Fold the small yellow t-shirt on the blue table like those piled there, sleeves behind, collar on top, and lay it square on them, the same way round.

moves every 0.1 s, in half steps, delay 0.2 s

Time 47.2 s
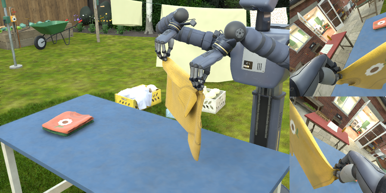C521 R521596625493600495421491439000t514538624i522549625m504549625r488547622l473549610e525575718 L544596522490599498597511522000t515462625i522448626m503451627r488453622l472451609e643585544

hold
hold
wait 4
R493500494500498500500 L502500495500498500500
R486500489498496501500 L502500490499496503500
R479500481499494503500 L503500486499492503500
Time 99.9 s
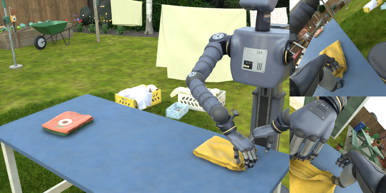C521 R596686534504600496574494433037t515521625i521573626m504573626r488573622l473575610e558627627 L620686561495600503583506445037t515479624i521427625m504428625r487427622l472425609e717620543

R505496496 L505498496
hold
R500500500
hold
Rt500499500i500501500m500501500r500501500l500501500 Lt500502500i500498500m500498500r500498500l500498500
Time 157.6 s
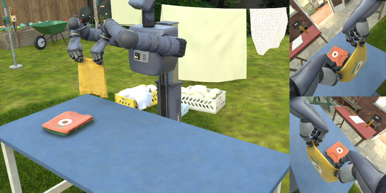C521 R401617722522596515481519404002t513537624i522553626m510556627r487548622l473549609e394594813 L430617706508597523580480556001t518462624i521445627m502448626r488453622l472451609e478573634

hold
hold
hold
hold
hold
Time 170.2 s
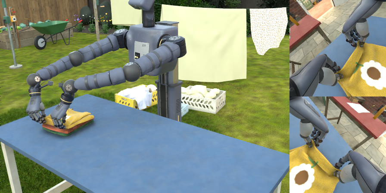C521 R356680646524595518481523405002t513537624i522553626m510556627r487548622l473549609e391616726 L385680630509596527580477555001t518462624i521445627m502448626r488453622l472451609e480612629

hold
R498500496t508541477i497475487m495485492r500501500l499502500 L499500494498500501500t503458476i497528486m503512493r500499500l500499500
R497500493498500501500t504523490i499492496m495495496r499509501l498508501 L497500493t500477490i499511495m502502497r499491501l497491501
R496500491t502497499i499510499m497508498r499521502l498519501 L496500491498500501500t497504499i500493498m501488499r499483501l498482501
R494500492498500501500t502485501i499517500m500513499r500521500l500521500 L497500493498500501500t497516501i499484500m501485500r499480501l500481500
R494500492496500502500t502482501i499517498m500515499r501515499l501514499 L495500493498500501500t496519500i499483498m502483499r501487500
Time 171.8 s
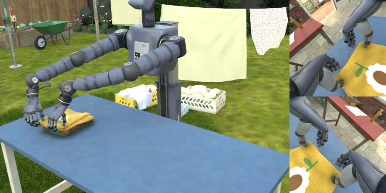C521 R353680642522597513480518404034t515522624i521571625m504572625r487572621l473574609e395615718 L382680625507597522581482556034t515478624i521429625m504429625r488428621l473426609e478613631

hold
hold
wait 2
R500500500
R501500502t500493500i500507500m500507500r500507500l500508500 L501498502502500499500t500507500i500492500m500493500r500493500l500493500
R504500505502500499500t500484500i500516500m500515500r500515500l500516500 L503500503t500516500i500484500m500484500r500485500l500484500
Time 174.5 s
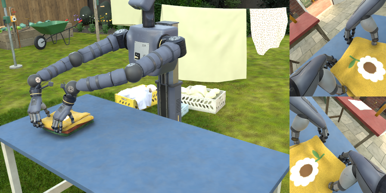C521 R357682650526594520481526405074t515502624i521591625m504592625r487592622l473590609e390618728 L388682631511595529580474554074t515498624i521409625m504409625r488408622l473409609e482613627

hold
R498500495 L498500496
R495498489 L496500491
R491496484498500501500 L494498487498500501500
R491496484 L494496487496500502500
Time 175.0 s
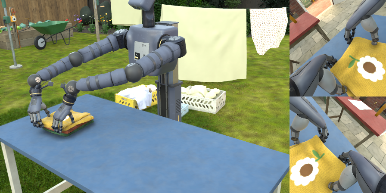C521 R356682650526594520481526405074t515502624i521591625m504592625r487592622l473590609e390618728 L388681631511595529580474554074t515498624i521409625m504409625r488408622l473409609e482613627

R493488490496500502500 L498486490496500502500
R496476495495500504500 L499476494495500504500
R496464502495500504500e480486529 L499464498495500504500
R501458506496500502500e477480532 L502458505496500502500
R505460517 L511460515
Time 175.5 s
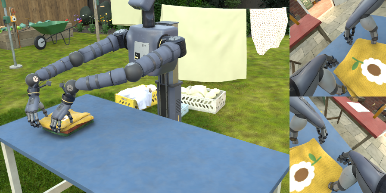C521 R354679647524595518481523405074t515502624i521591625m504592625r487592622l473590609e392616724 L387679628509596527580477555074t515498624i521409625m504409625r488408622l473409609e482611626

R510466533 L518466527
R513470545 L523476538
R515476550 L524484544
R515482554 L526492550e514486487
R515484559 L526496550e513490490
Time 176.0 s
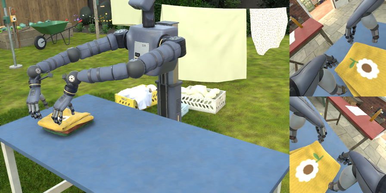C521 R356669653523596516480521404074t515502624i521591625m504592625r487592622l473590609e384612739 L390669633508597525581479555074t515498624i521409625m504409625r488408622l473409609e486606622

R515488563 L528500553502500499500e506492493
R514490568 L530500559504500498500
R513490571 L531500561
R513488571e498488575 L531498561504500498500
R513494569e502484574 L531500561
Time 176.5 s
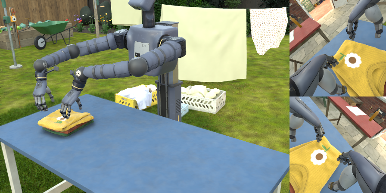C521 R360665670523596516480521404074t515502624i521591625m504592625r487592622l473590609e380612759 L398668648508596526580478555074t515498624i521409625m504409625r488408622l473409609e489604619

R511496565e506490567 L529500557501500497500
R509498561 L525504552501500497500
R508500558 L522506549504502498500
R508500553 L522512545
R506500548 L519514539502500499500
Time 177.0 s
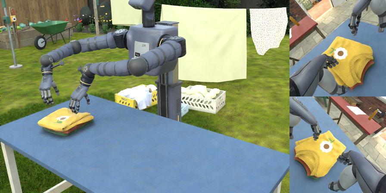C521 R363663688523596516480521404074t515502624i521591625m504592625r487592622l473590609e381609779 L406668664510596528580476555074t515498624i521409625m504409625r488408622l473409609e488603619

R504500540 L515514530
R503500531 L513512525
R501500522 L509510520
R500500515 L506508513502500499500
hold
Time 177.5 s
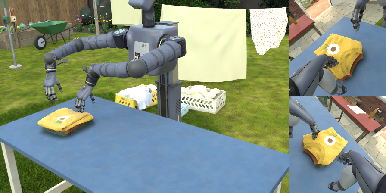C521 R365663700523596516480521404074t515502624i521591625m504592625r487592622l473590609e383608790 L411672674510595529580475555074t515498624i521409625m504409625r488408622l473409609e487606621

L503500501
hold
hold
L500508500
L498516501
L498518501
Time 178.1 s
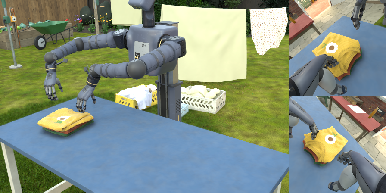C521 R365663702524596516480521404074t515502624i521591625m504592625r487592622l473590609e384607792 L412673675510595530580474554074t515498624i521409625m504409625r488408622l473409609e487607621

L500518500e495502504
L502518499
L502514499
L502510499
L502506499
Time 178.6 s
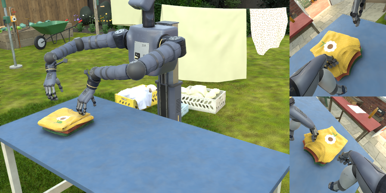C521 R365663702524596516480521404074t515502624i521591625m504592625r487592622l473590609e384607792 L411677676511595530580474554074t515498624i521409625m504409625r488408622l473409609e486609622

L504504498
L507502497
L510502498r499500500
L509502496
L509502496
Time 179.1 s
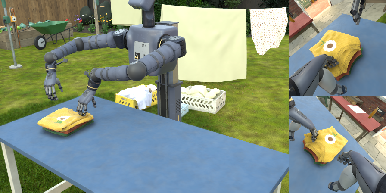C521 R365663702524596516480521404074t515502624i521591625m504592625r487592622l473590609e384607792 L412679675510595530580475554074t515498624i521409625m504408625r488408622l473409609e487610621

L509502496
L507502497r499501500
hold
Lm499500500
Lm499500501
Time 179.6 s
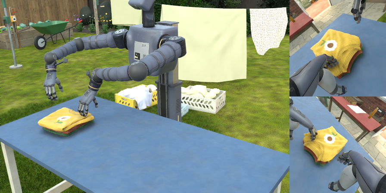C521 R365663702524596516480521404074t515502624i521591625m504592625r487592622l473590609e384607792 L414679674510595529580475554074t515498624i521409625m505408625r488407621l473409609e488610620

hold
hold
Lm499501500
Lr500501500
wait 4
Lm499500500
Lr500500501
hold
hold
hold
L502494499500500500500r500501500
L502486499499502503500
L500482500500504504500
L500480500501506506500m501500500
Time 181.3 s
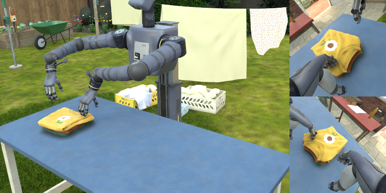C521 R365663702524596516480521404074t515502624i521591625m504592625r487592622l473590609e384607792 L414678674510595529580475554074t515498624i521409625m503409625r487408622l473409608e489609620

L499482498499506507500
L499486498498506510500r500499499
L500488496497508512500
L499488494497510514500
L501488493497512519500
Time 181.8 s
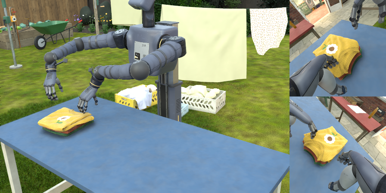C521 R365663702524596516480521404074t515502624i521591625m504592625r487592622l473590609e384607792 L414673674504596527585482550074t515498624i521409625m504409625r487408622l473409608e491608618

L502490490496514521500
L502490490497516523500
L502488490495518524500e533502481
L501488488494518527500
L501488488495518528500
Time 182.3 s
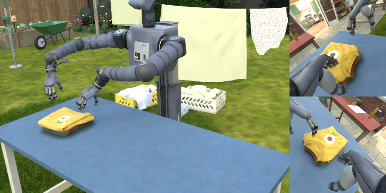C521 R365663702524596516480521404074t515502624i521591625m504592625r487592622l473590609e384607792 L413670671489596525592501538074t515498624i521409625m504409625r487408621l473408608e498609614

L504490489497520528500
L501488488495520528500
L501490488495520528500
L500492491496518526500
L501494493496518526500
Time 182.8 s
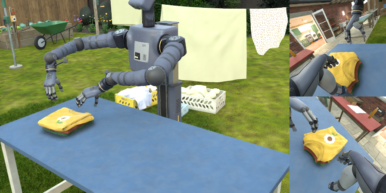C521 R365663702524596516480521404074t515502624i521591625m504592625r487592622l473590609e384607792 L413667668469592523594527520074t515498624i521409625m504409625r487408621l473408608e509613609

L501494493495520528500
L502496490495520528500
L502498490495518528500
L503500492495518528500
L503502492496518526500
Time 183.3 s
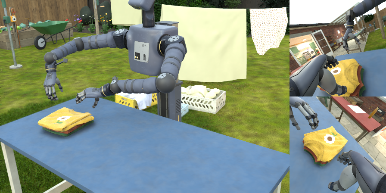C521 R365663702524596516480521404074t515502624i521591625m504592625r487592622l473590609e384607792 L413665666451583527586551501074t515498624i521409625m504409625r487408621l473408608e521621607

L504504489496518526500
L503504492496518526500
L503504492496516521500
L503504492497514519500
L501506493497512519500
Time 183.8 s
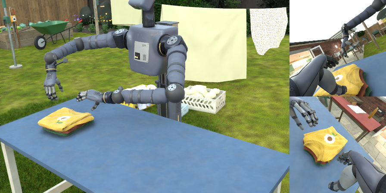C521 R365663702524596516480521404074t515502624i521591625m504592625r487592622l473590609e384607792 L413665664437570533570570485074t515498624i521409625m504409625r487408621l473408608e531636612

L501508493496510517500
L499508494497510514500
L499508494499508513500
L498510495499506512500
L497510497500506509500e498526521
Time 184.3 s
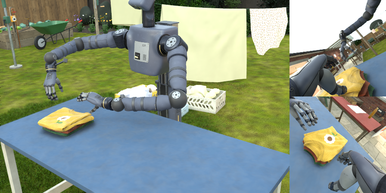C521 R365663702524596516480521404074t515502624i521591625m504592625r487592622l473590609e384607792 L413666662431561539556579476074t515498624i521409625m504409625r487408621l473408608e535647619

L497510497499506507500e495520519
L498510496498504505500e496514515
L499504498500502504500e497508508
L500502500
hold
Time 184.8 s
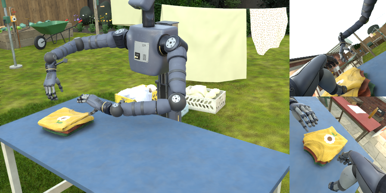C521 R365663702524596516480521404074t515502624i521591625m504592625r487592622l473590609e384607792 L412669661428556541549583472074t515498624i521409625m504409625r487408621l473408608e535653624

hold
L497508499
L494518496
L492524497
L494522501
L496522502
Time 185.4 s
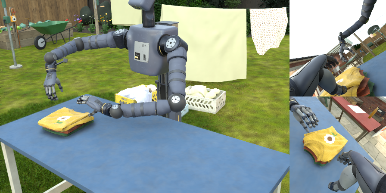C521 R365663702524596516480521404074t515502624i521591625m504592625r487592622l473590609e384607792 L412671661428556541548583472074t515498624i521409625m504409625r487408621l473408608e534654625

L499520503
L499518503
L496514502
L495510502
L491506504
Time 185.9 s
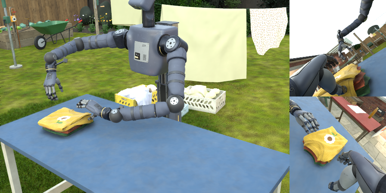C521 R365663702524596516480521404074t515502624i521591625m504592625r487592622l473590609e384607792 L411677661428556542548583472074t515498624i521409625m504409625r487408621l473408608e533657628

L490502507
L490498507t500502500
L489496505
L489494505
L489494505
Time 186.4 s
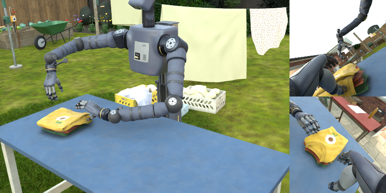C521 R365663702524596516480521404074t515502624i521591625m504592625r487592622l473590609e384607792 L409678663428556541548583472074t515497624i521409625m504409625r487408621l473408608e531657629

L490494507
L490496507t499499501
L492496506
hold
Lt499498500
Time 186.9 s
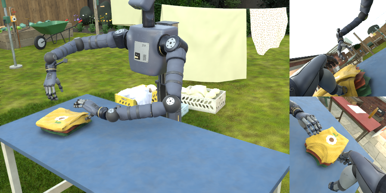C521 R365663702524596516480521404074t515502624i521591625m504592625r487592622l473590609e384607792 L406676664428556541548583472076t515500624i521409625m504409625r487408621l473408608e528657629

hold
Lt499498500
hold
R496504502 Lt500498500
R491512500
R487520499 Lt500498499
R484524498 Lt500499499
R481528497
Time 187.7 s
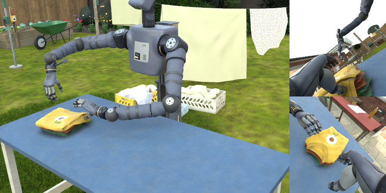C521 R364665702524596516480521404074t515502624i521591625m504592625r487592622l473590609e384608791 L405676664428556541548583472074t515497625i521409625m504409625r487408621l473408608e528657629

R481532497
R484534498 Lt500501500
R486532497
R492532497
R497532497
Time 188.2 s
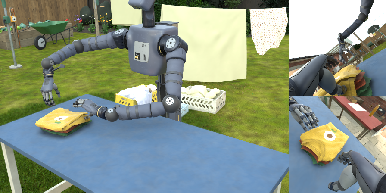C521 R359673702524596516481521404074t515502624i521591625m504592625r487592622l473590609e383611788 L405676664428556541548583472073t515497624i521409625m504409625r487408621l473408608e528657629

R499532498
R501532497
R503530497
R503526497e500504496
R505522498e498498495
